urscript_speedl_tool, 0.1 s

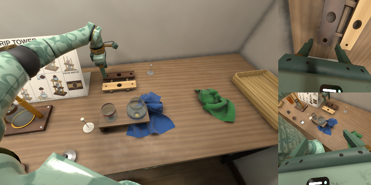R 271 109 123, -61 67 43, 58 0 82, 110. L -193 465 539, 4 100 0, 13 -1 -99, 69. Base. Camera 1331, 0 78 63, 100 0 0

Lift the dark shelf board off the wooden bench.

speedl(in_tool([0.000, 0.000, 0.000, 0.00, 0.00, 0.00]), a=5) # right
rq_move(0) # right
speedl(in_tool([-0.002, 0.005, 0.077, 0.00, 0.00, 0.00]), a=5) # left
rq_move(95) # left
set_base([0.000, 0.000, 0.00])
